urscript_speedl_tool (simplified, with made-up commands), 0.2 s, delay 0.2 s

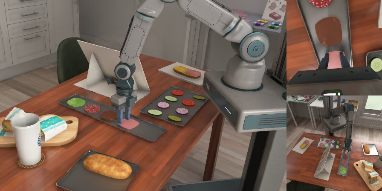R -45 699 1160, 0 100 0, 63 0 78, 35. Base. Camera 717, 2 45 89, 100 -5 0

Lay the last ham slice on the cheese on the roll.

speedl(in_tool([-0.002, 0.004, 0.000, 0.00, 0.00, 0.00]), a=5)
rq_move(194)
set_base([0.000, 0.000, 0.00])
